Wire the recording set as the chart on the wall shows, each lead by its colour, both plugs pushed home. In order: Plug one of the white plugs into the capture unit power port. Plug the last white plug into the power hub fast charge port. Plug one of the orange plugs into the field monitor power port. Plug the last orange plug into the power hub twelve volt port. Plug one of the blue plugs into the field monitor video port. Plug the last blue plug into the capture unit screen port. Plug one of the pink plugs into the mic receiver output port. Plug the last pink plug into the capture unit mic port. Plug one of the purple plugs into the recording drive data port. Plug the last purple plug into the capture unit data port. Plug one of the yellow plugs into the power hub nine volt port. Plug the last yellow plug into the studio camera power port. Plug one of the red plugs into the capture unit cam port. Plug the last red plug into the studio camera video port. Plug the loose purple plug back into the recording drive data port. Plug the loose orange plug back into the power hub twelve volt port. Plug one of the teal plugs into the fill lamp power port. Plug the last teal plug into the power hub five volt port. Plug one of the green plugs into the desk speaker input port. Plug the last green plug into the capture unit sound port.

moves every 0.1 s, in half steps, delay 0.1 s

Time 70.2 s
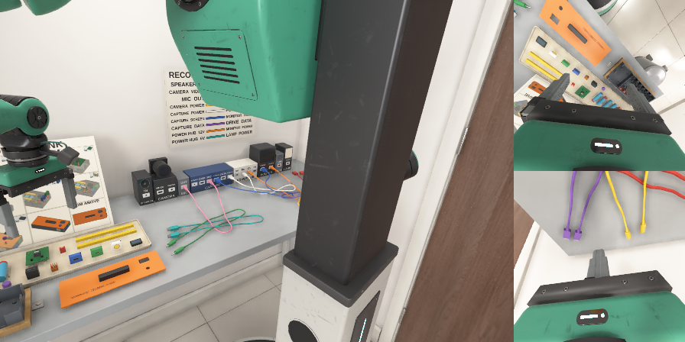C522 R596617533539586531438500578000e593563425 L397587378500600500463500407110e389510288

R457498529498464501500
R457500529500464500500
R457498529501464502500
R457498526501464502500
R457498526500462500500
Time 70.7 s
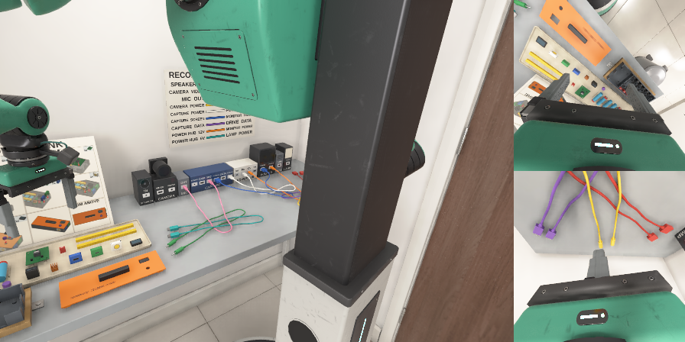C522 R583617541526587543415500552000e599561429 L397587378500600500463500407110e389510288

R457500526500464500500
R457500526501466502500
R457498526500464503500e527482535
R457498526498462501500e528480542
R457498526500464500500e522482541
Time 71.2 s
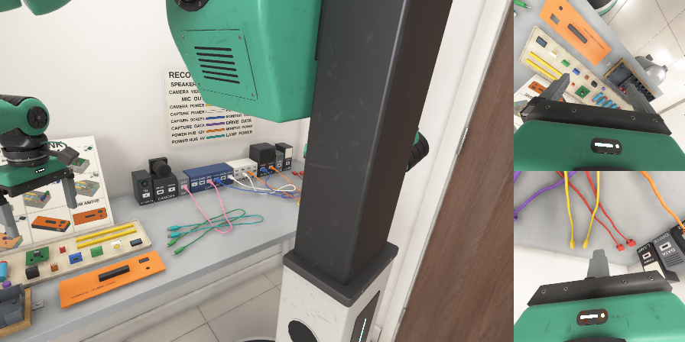C522 R570617549510587549402500519000e605557437 L397587378500600500463500407110e389510288

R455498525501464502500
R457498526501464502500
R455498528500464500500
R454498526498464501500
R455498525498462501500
